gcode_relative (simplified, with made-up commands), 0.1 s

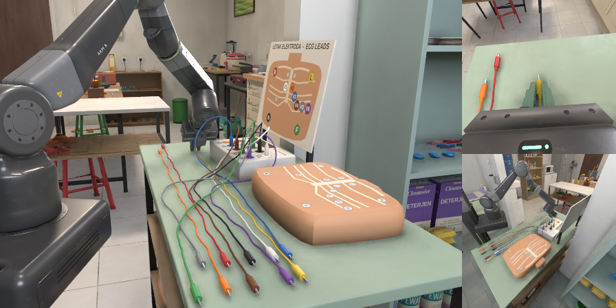R 714 -202 17, 65 27 -71, 38 -92 0, 11. Camera -551 -450 342, 96 9 -26, 10 -100 0

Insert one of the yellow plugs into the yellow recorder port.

G91 G1 X-4.0 Y-1.4 Z11.4 A0.0 B0.6 C0.5 S0.0
